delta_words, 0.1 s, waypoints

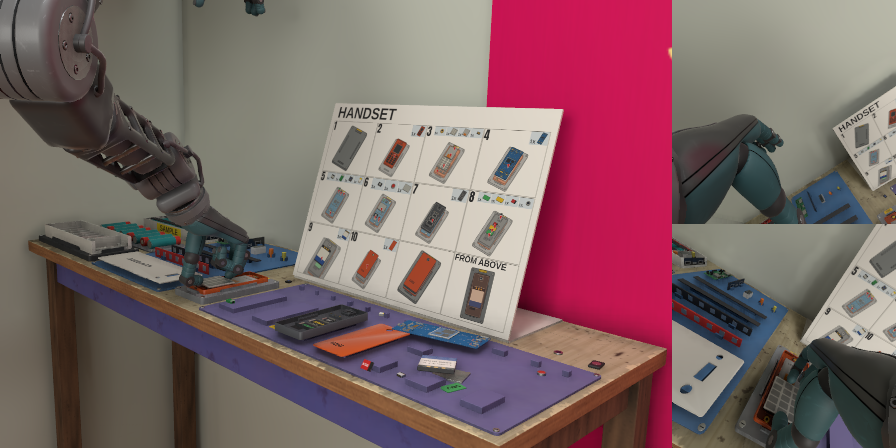R -181 285 1025, -7 99 9, 73 -1 68, 26, tips 16 19 107, 17 74 108, 7 45 63, -10 43 56. L -177 -149 1178, 0 100 0, -72 0 -69, 96, tips 15 12 123, 21 -106 124, 4 -106 125, -13 -107 122. Base. Camera 296, 0 18 98, 100 -2 0

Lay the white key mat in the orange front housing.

R right 0 open 3t499499500i500502500m500500500r500499501 L right 1 away 1 B500500500
